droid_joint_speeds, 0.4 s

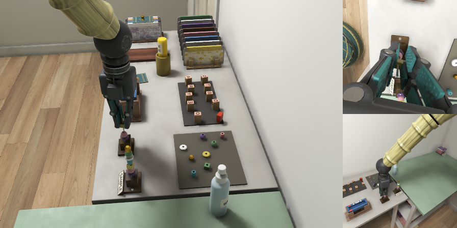R joints 138 6 4 104 -12 -35 -29, 739 -233 101, -1 1 -100, 62 -79 -1, 13. Torso joints 621. Base. Camera 331 -836 691, 54 56 -63, 70 -71 -2

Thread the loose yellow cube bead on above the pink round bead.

[-0.06, 0.00, 0.00, 0.00, -0.01, 0.06, 0.00, 0.93, 0.000, 0.000, 0.000, 0.000]
